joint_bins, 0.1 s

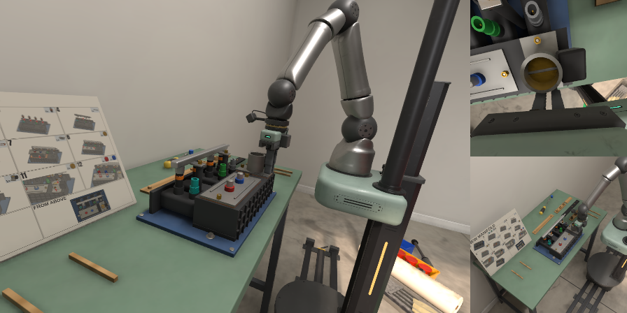R joints -20 19 35 129 -18 37 75, 280 295 106, 0 0 -100, -12 -99 0, 9. Torso joints 545. Base. Camera 136 960 311, 35 -90 -26, -91 -39 12

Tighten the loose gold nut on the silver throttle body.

121 127 120 128 132 128 155 44 128 128 128 128
